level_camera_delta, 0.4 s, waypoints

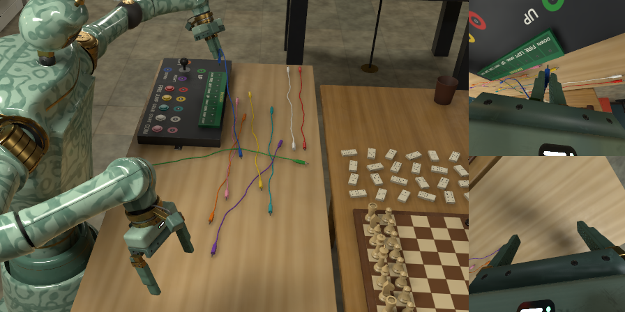R -116 838 744, 31 94 -15, -47 1 -89, 110. L -54 952 1869, 35 85 -39, 75 -1 66, 10. Base. Camera 1840, 0 60 80, 100 -1 0

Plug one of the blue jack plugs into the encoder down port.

R500500500 L499524506500500500490 B500500500
